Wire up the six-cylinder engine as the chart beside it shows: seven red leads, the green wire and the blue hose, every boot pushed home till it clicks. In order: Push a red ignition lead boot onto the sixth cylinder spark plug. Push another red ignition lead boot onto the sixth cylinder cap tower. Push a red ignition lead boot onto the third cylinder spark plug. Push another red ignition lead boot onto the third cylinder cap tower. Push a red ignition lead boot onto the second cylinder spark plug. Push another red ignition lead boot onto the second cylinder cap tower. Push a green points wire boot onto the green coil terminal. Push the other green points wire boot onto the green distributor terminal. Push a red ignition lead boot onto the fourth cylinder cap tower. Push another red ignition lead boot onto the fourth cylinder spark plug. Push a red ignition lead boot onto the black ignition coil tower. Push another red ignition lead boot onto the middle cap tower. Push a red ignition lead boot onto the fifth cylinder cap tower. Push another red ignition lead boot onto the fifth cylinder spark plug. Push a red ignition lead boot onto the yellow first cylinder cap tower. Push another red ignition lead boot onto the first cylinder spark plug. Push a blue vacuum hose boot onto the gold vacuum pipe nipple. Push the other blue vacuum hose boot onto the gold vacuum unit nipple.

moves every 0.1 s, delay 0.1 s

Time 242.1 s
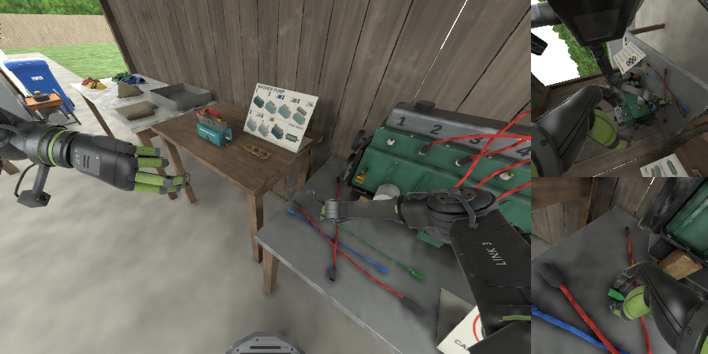C541 R567665371488598514563497577026t515526624i523567625m506567625r490540566l478539559e594569300 L452557320559550564426501567068t515495624i524412625m506412625r490460566l479461560e367554251 E500541

Rt500504500i500495500m500494500
Rt500506500i500495500m500494500
Rt500506500i500495500m500495500
Rt500505500i500494500m500494500
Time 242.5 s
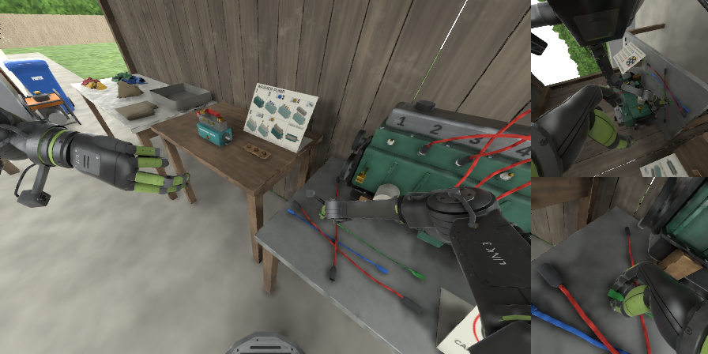C541 R567665371488598514563496577013t515532625i524560626m506561626r490540566l478539559e594569300 L452557320559550564426501567068t515495624i524412625m506412625r490460566l479461560e367554251 E500541

Rt500502499i500498499m500499499
Rt501508497i499497498m500497498l501500499
Rt502514495i499495497m500495497r500500497l501500497
Rt502518494i499492497m500492497
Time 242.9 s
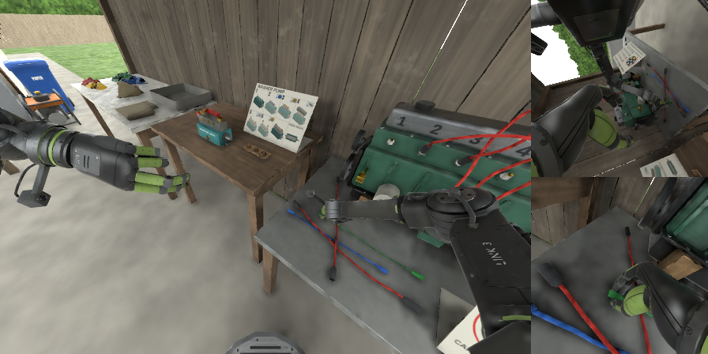C541 R567665371488598514563497577010t515534624i524559625m506559625r490540566l479539559e594569300 L452557320559550564426501567068t515495624i524412625m506412625r490460566l479461560e367554251 E500541

Rt502516495r500500497l501500497
R500500499r500500497l501500498
Rt501514496i498493498m499493497l501500498
Rt501515495i498492498m499492497r500500497l500500498
